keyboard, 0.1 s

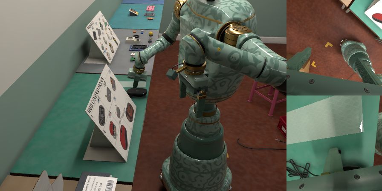R -59 889 1491, -21 98 2, 98 21 -2, 0. L 152 526 781, 0 100 0, -31 0 95, 110. Base. Camera 903, 0 53 85, 100 1 0

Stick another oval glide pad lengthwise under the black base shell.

R> d6 f1 q2
